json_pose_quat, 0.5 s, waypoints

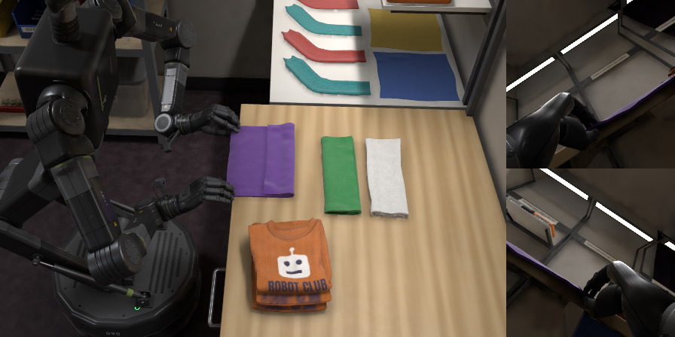R 402 -131 802, 93 16 -32, 31 7 95, 6, tips 15 36 124, 21 57 126, 4 57 126, -13 53 122, -28 56 110. L 402 112 804, 94 -17 -30, -30 5 -95, 5, tips 15 -35 124, 21 -53 126, 4 -55 126, -13 -53 122, -27 -57 109. Base. Camera 514 -1153 2009, -3 68 -74, 100 4 0
{"right": {"position": [0.402, -0.131, 0.802], "rotation": [0.379, 0.520, 0.624, 0.444], "gripper": 0.006, "thumb": [0.015, 0.036, 0.124], "index": [0.021, 0.057, 0.126], "middle": [0.004, 0.057, 0.126], "ring": [-0.013, 0.053, 0.122], "little": [-0.028, 0.056, 0.110]}, "left": {"position": [0.402, 0.112, 0.804], "rotation": [0.379, -0.518, 0.619, -0.453], "gripper": 0.005, "thumb": [0.015, -0.035, 0.124], "index": [0.021, -0.053, 0.126], "middle": [0.004, -0.055, 0.126], "ring": [-0.013, -0.053, 0.122], "little": [-0.027, -0.057, 0.109]}, "base": [0.000, 0.000, 0.000]}

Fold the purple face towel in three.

{"right": {"position": [0.402, -0.131, 0.801], "rotation": [0.379, 0.521, 0.624, 0.443], "gripper": 0.000, "thumb": [0.015, 0.046, 0.124], "index": [0.021, 0.053, 0.126], "middle": [0.004, 0.053, 0.126], "ring": [-0.012, 0.050, 0.122], "little": [-0.027, 0.049, 0.110]}, "left": {"position": [0.403, 0.112, 0.803], "rotation": [0.375, -0.521, 0.622, -0.449], "gripper": 0.000, "thumb": [0.016, -0.047, 0.122], "index": [0.021, -0.044, 0.123], "middle": [0.004, -0.048, 0.124], "ring": [-0.013, -0.047, 0.121], "little": [-0.028, -0.050, 0.109]}}
